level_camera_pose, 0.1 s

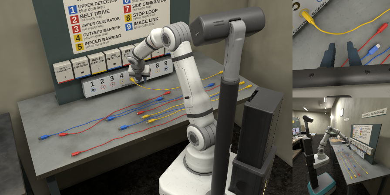R -68 822 1452, 9 88 47, 98 0 -19, 24. Base. Camera 936, -3 54 84, 100 6 0
R483705613509588547598500481024 B500500500

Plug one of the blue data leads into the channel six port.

R485707610517588544594500465024
